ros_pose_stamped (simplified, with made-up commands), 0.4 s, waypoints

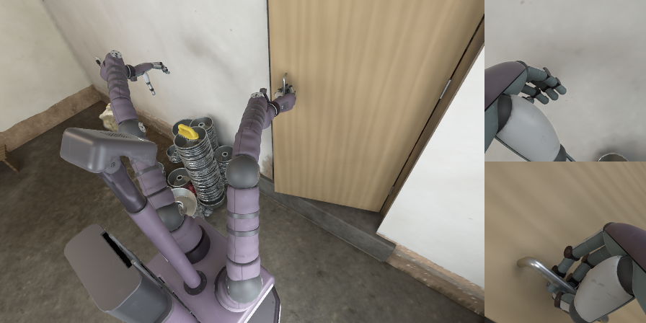R 772 156 1064, 77 62 -13, 63 -78 2, 0, tips 15 38 137, 25 41 138, 4 42 139, -12 50 135, -28 49 121. L 495 732 1063, 44 -6 -90, -90 -8 -44, 114, tips 15 24 137, 21 -109 141, 4 -109 140, -13 -110 136, -28 -111 118. Camera -75 -432 1710, 45 51 -73, 65 -75 -11
right_pose: {position: {x: 0.7723, y: 0.1558, z: 1.0642}, orientation: {x: -0.707, y: -0.255, z: -0.624, w: 0.214}}
right_gripper: {position: 0.0000}
right_thumb: {thumb_x: 0.0150, thumb_y: 0.0384, thumb_z: 0.1370}
right_index: {index_x: 0.0251, index_y: 0.0414, index_z: 0.1385}
right_middle: {middle_x: 0.0043, middle_y: 0.0416, middle_z: 0.1389}
right_ring: {ring_x: -0.0121, ring_y: 0.0500, ring_z: 0.1353}
right_little: {little_x: -0.0282, little_y: 0.0494, little_z: 0.1213}
left_pose: {position: {x: 0.4949, y: 0.7316, z: 1.0632}, orientation: {x: -0.711, y: 0.665, z: -0.186, w: 0.134}}
left_gripper: {position: 0.1142}
left_thumb: {thumb_x: 0.0151, thumb_y: 0.0244, thumb_z: 0.1374}
left_index: {index_x: 0.0210, index_y: -0.1093, index_z: 0.1406}
left_middle: {middle_x: 0.0040, middle_y: -0.1093, middle_z: 0.1405}
left_ring: {ring_x: -0.0125, ring_y: -0.1100, ring_z: 0.1359}
left_little: {little_x: -0.0281, little_y: -0.1111, little_z: 0.1181}

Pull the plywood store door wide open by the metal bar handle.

right_pose: {position: {x: 0.6760, y: 0.1002, z: 1.0637}, orientation: {x: -0.684, y: -0.313, z: -0.600, w: 0.271}}
right_thumb: {thumb_x: 0.0180, thumb_y: 0.0632, thumb_z: 0.1268}
right_index: {index_x: 0.0183, index_y: 0.0267, index_z: 0.1318}
right_middle: {middle_x: 0.0046, middle_y: 0.0339, middle_z: 0.1351}
right_ring: {ring_x: -0.0119, ring_y: 0.0472, ring_z: 0.1345}
right_little: {little_x: -0.0276, little_y: 0.0456, little_z: 0.1199}
left_pose: {position: {x: 0.4947, y: 0.7316, z: 1.0632}, orientation: {x: -0.711, y: 0.665, z: -0.186, w: 0.134}}
